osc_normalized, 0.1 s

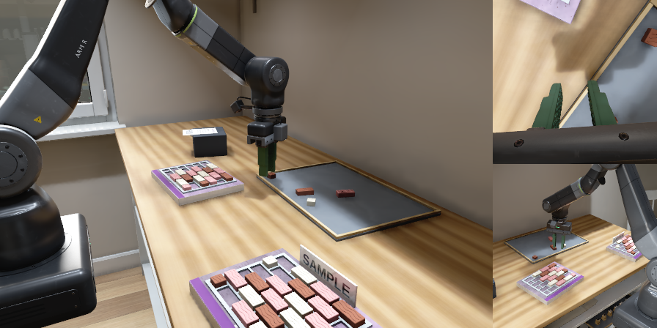R 585 26 73, 0 0 -100, 83 56 0, 28. Base. Camera 191 -702 370, 40 86 -32, 90 -43 -2

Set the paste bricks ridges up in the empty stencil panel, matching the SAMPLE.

[0.074, -0.114, -0.016, -0.006, -0.004, 0.073, 0.49, 0.000, 0.000, 0.000]
